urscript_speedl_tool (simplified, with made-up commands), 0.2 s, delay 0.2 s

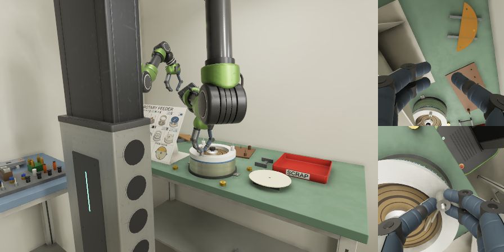R 53 288 914, -7 100 -3, -92 -7 -39, 6, tips 0 -12 145, 12 12 146, -12 11 147. L -93 56 1396, 0 100 0, 87 0 49, 27, tips 0 22 145, 12 -22 147, -12 -21 147. Base. Camera 409, 0 20 98, 100 1 0

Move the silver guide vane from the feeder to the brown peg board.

right: speedl(in_tool([-0.002, -0.001, -0.109, 0.00, 0.00, 0.00]), a=5)
right: rq_move(255)
right: set_thumb([0.000, 0.000, 0.000])
right: set_index([0.000, 0.000, 0.000])
right: set_middle([0.000, 0.000, 0.000])
left: speedl(in_tool([0.000, 0.000, 0.000, 0.00, 0.00, 0.00]), a=5)
left: rq_move(201)
left: set_thumb([0.000, 0.000, 0.000])
left: set_index([0.000, 0.000, 0.000])
left: set_middle([0.000, 0.000, 0.000])
set_base([0.000, 0.000, 0.00])
